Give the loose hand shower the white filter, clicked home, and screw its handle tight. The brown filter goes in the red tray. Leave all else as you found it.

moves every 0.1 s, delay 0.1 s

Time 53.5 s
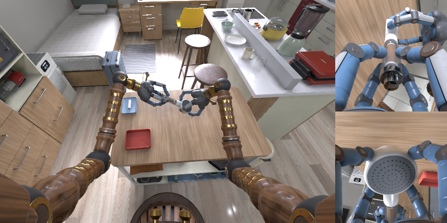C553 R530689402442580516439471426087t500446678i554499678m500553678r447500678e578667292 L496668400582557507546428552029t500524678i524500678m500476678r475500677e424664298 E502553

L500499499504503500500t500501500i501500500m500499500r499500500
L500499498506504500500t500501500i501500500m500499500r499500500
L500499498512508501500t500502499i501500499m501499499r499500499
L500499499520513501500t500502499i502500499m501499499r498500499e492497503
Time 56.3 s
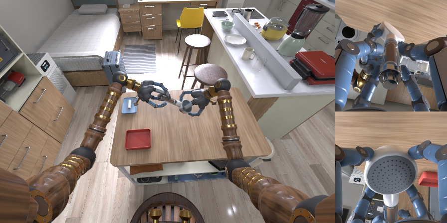C553 R530689402442580516439472426087t500446678i554499678m500553678r447500678e578667292 L496667400582558507449565557046t500533679i533500679m500467679r468500679e408658300 E502553

L500499498539528502500
L501499498539527503500
L500498499539527503500e484489506
L500499499531522502500e475484508
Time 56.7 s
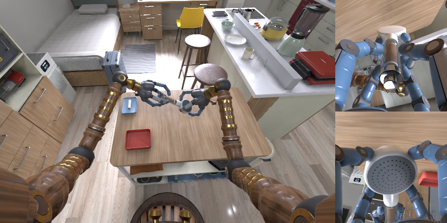C553 R530689402442580516439472426087t500446678i554499678m500553678r447499678e578667292 L497667400582557506481516597046t500533679i533500679m500467679r468500679e404656301 E502553

L499500499516511501500
hold
hold
hold
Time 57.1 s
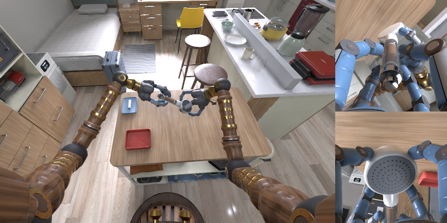C553 R530689402442580516439472426087t500446678i554499678m500553678r447499678e578667292 L496667400581558506496494600046t500533679i533500679m500467679r468500679e400654302 E502553

L500499499499499500500t500495500i496500500m500506500r505500500
L500499499498498500500
L500499499496497499500t500494500i495500500m500506500r505500500
L500499499494496499500t500495500i495500500m500506500r505500500
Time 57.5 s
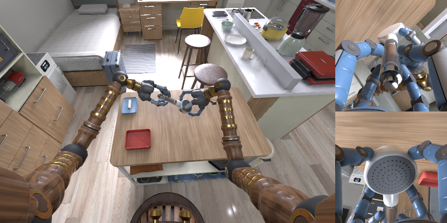C553 R530689402442580516439472426087t500446678i554499678m500553678r447499678e578667292 L496667400581558507494497600037t500528679i530500679m500472679r472500679e400654302 E502553

L500499499488492499500t500496500i495500500r505500500
L501499499481486499500t500495497i494500497m500508496r506500497
L501499499472480498500t500486492i482499490m499521488r519501489e517508499
L500499498465476498500t500482489i476499485m499527483r525501485e521510498
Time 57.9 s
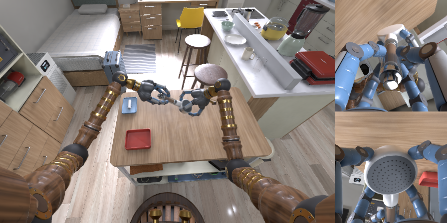C553 R530689402442580516439472426087t500446678i554500678m500553678r447499678e578667292 L496667400582557507478520596031t500525679i526501679m501475679r475499679e404656301 E502553

L500499498462473498500i477499487m498526485r523501487
L500499499461472498500t500481489i474499485m498528483r526501485
L499499499461473497500t500480488i473499483m498530481r528501483
L499499499461473497500t500479488i472499483m498531480r528501482
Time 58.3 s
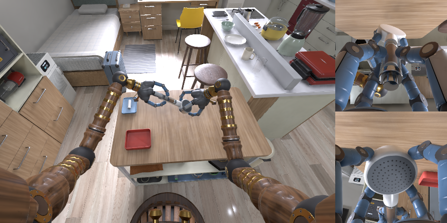C553 R530689402442580516440471426087t500447678i554500678m500553678r447499678e578667292 L496667400582557507449567554029t500524678i525501677m501476679r476499678e408659300 E502553

L500498499461473498500
L500498499461473498500m498532480r529501482e503499503
L500498499461473498500t500478488i471499483
L499499498461473497500
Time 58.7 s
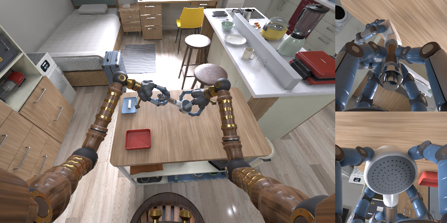C553 R530689402442580516440471426087t500447678i554500678m500553678r447499678e578667292 L496667400582557507444581485029t500524678i525501677m501476678r476499678e411660300 E502553

L499499498462473497500
L500498499462473498500t500479487
L500498499461473498500t500480488i473499483m498530481r527501483e502499503
L500499499461473497500
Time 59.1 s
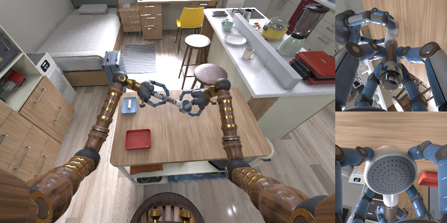C553 R530689402442580516440471426087t500447678i554500678m500553678r447499678e578667292 L496667400581558507467556424029t500524678i525501678m501476678r476499678e413661300 E502553

L499499499461473497500
L499499499461473497500
L499498499461472498500
L500498498461472498500
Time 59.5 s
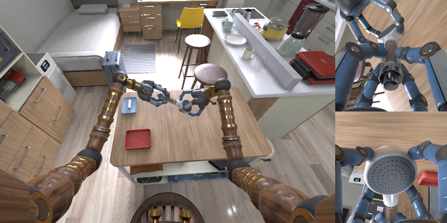C553 R530689402442580516439471426087t500447678i554500678m500553678r447499678e578667292 L496667400582557506506502400029t500524678i525501677m501476678r476499678e416662299 E502553

L500499498462473497500e503499501
L499499499462473497500
L499499499461473497500t500479488m498531481r528501483
L500499499464475498500
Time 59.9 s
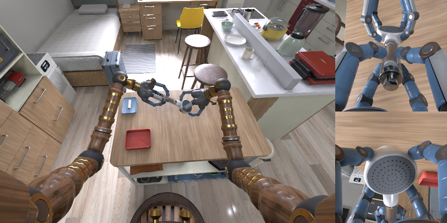C553 R530689402442580516439471426087t500446678i554500678m500553678r447499678e578667292 L496667400582557507543447427029t500524678i524500677m500476678r476500678e417662299 E502553

L497496498478484499500
L493493498
L494495498499499500500
L497498499
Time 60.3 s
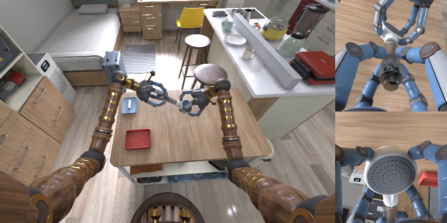C553 R530689402442580516439471426087t500446678i554500678m500553678r447499678e578667292 L494666399582558507554430453029t500524678i524500677m500476678r476500678e418663299 E502553

hold
hold
L495495499
L488490498
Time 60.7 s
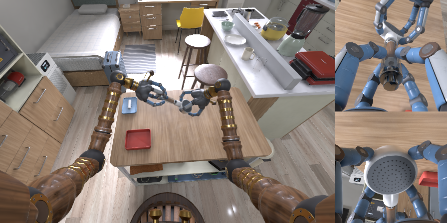C553 R530689402442580516439471426087t500446678i554500678m500553678r447499678e578667291 L494666399582558506553430453029t500524678i524500677m500476678r476500678e417662299 E502553

L479484497
L473480496
L469477497e484492506
L468477498500501500500e482491507
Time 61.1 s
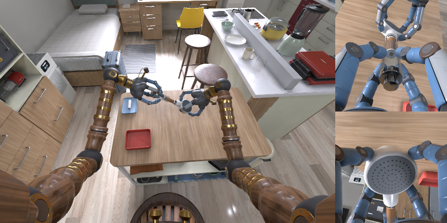C553 R530689402442580516439471426087t500446678i554500678m500553678r447499678e578667292 L484659399581558507554430453029t500524678i524500677m500476678r476500678e413661299 E502553

L471480499503503502500e484490509
L476486501506506504500e486488510
Ri462501485m503462484r538500484 L484497506513511509500i474500485m498531480
L492509511519517514500
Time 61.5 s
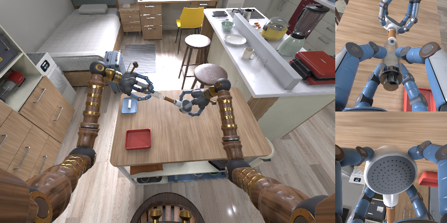C553 R530689402442580516439471426087t500446678i554500678m500553678r447499678e578667292 L472652399579561506554436445029t500524678i524500677m500476678r476500678e407656303 E502553

R500499499500500499500 L499518516524524517500
R500498499501500498500 L502522519526529520500
R499496498501500496500 L503524520525532521500
R498495498502501494500 L502524519524533521500e494474526
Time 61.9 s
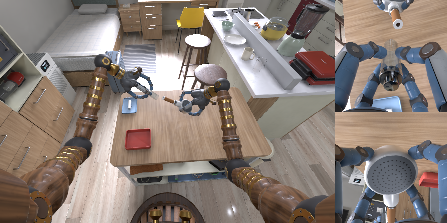C553 R530689402444581517439473426087t500446678i554499678m500553678r447500678e578667292 L470661407562578504537475411029t500524678i524500677m500476678r476500678e404648312 E502553

R496494498502501492500 L502524519522535521500
R494494498502500489500 L502524519519537521500
R494493498503500487500 L503524520516538520500
R493492498503501486500 L503525520513539520500
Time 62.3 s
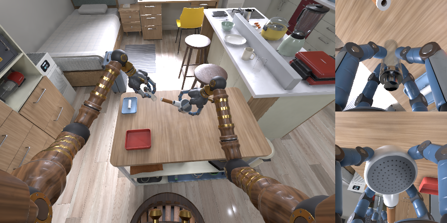C553 R529687401456588520435485425087t500446678i554499678m500553678r447500678e577667293 L470673416537593502485508401029t500524678i524500677m500476678r476500678e404636324 E502553

R493491498503501485500 L503525519510539520500e514467530
R493491498503500485500 L503524518508538519500
R493492498503500486500 L502525516505534516500
R494493498502500487500 L502527512502528513500
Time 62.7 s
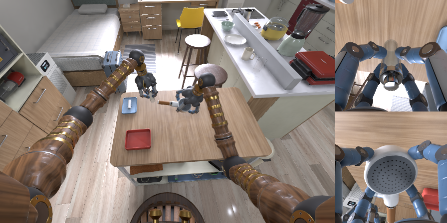C553 R526684401477594525433503426087t500446678i554499678m500553678r447500678e574665296 L470685424510599501431507428029t500524678i524500677m500476678r476500678e411624335 E502553

R495494498501500489500 L502527507501517508500
R496495498501500491500 L502524502501506504500
R496496498501500493500 L501519499501501501500
R497495499501500494500m501462484r538498484e501495509 L501513498
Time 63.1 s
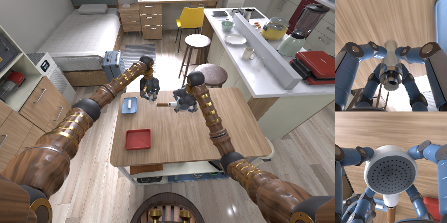C553 R525683400492596527434515426087t500447678i554499678m500553678r447500678e572663299 L470697427499600500417499445029t500524678i524500677m500476678r476500678e417623337 E502553

R498496499501500496500e502495508 L500509498
R500498499500500498500 L500507498
L501504498
R500499499500500500500
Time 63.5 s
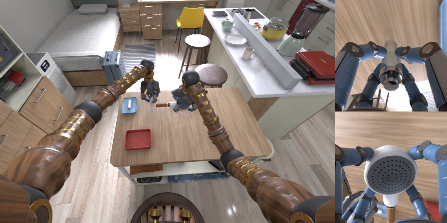C553 R524682401497596528435519426087t500446678i554499678m500553678r447499678e573662301 L470701427500600500417500445029t500524678i524500677m500476678r476500678e417625336 E502553

hold
hold
L500499499500501500500t500489494i486500493m499517491r515500492
Lt500501500i499500500m500501500r501500500
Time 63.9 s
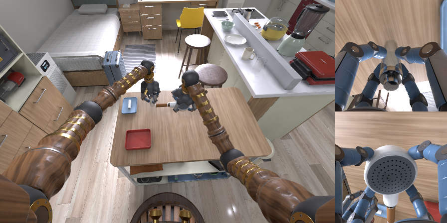C553 R524682401497596528435519426087t500446678i554499678m500553678r447499678e573662301 L470701427500600500416500445029t500524678i525500677m500476678r476500678e417625337 E502553

L500499499500502500500i501500500m500499500r499500500
Lt500501500i501500500m500499500r499500500
L500500499500502500500t500501499i501500499m500498499r499500499
L500500499500502500500t500502499i502500499m500498499r498500499
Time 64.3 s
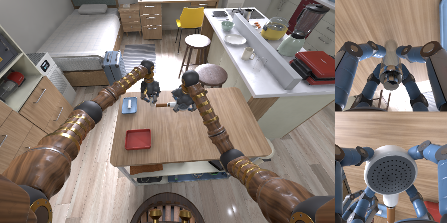C553 R524682401497596528435519426087t500446678i554499678m500553678r447499678e573662301 L470701427500600500415500447034t500527678i527500678m500473679r474500678e417624337 E502553

L500500498500502500500t500509500i510500500m500490500r491500500
L500498498501502500500t500512501i515500501m500488501r487500501
L500492499t500509501i510500502m500491501r490500502
L500484499i504500501r495500501e500492505
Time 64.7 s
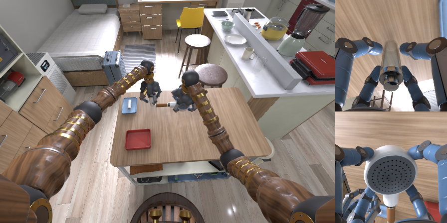C553 R524682401497596528435519426087t500446678i554499678m500553678r447499678e573662301 L470700427500600501414500450056t500538679i539500678m500463679r463500679e417624336 E502553

L501471499e498486508
L501459499500502500500e496483509
L500452499499509500500e495479510
L501451497499518500500e495477510
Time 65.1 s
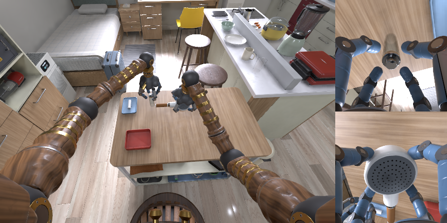C553 R524682401497596528435519426087t500446678i554499678m500553678r447499678e573662301 L470684427500600501411500455058t500539679i539500679m500462679r461500679e413618339 E502553

L503458493502523501500e491482506
L507468487505525501500
L511481478508527503500
L515490470511527504500
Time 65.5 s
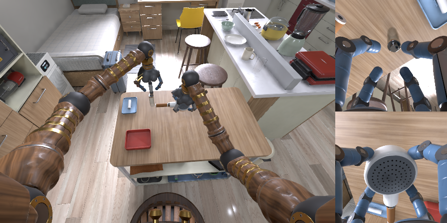C553 R524682401497596528435519426087t500446678i554499678m500553678r447499678e573662301 L473670422498600509400499490058t500539679i539500679m500462679r461500679e405615338 E502553

L517498465513525505500
L518502463514524506500e479511485
L518504463515523507500e482508487
L518504464514522508500e485505489
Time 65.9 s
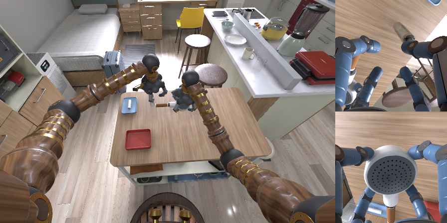C553 R524682401497596528435519426087t500446678i554499678m500553678r447499678e573662301 L480670408496595532404488526058t500539679i539500679m500462679r461500679e395620331 E502553

L518504465513521509500e490502493
L517504467513519510500e493499497
L515503472511516509500
L511502478508512507500
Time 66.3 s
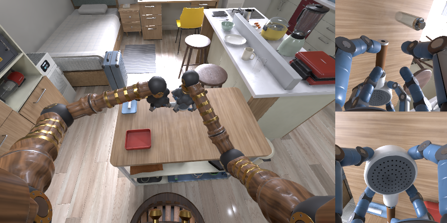C553 R524682401497596528435519426087t500446678i554499678m500553678r447499678e573662301 L488672395495586551418467548058t500539679i539500679m500462679r461500679e392620329 E502553

L507502485505508505500
L505501490503505504500
hold
L501499498
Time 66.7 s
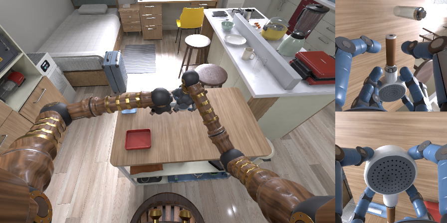C553 R524682401497596528435519426087t500446678i554499678m500553678r447499678e573662301 L490672391495583556425460552058t500539679i539500679m500462679r461500679e392619330 E502553

hold
hold
L500504502t500499500m500501500r501500500
L500510506t500495498i493500497m500508497r508500497
L500516510t500498500i498500500m500502500r502500500
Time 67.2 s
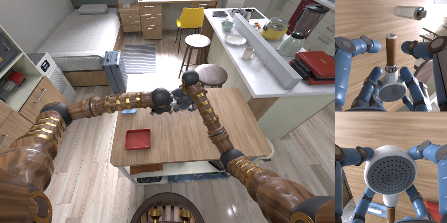C553 R524682401497596528435519426087t500446678i554499678m500553678r447499678e573662301 L490674392495583556425460552056t500538679i539500679m500462679r462500679e392619330 E502553

L499518512t500497499i496500499m500505499r504500499
L499515510t500492497i489500496m500512495r512500495
L500510506t500500501i500499500m500501500r500500501
L501504502i503500502m500495502r495500502
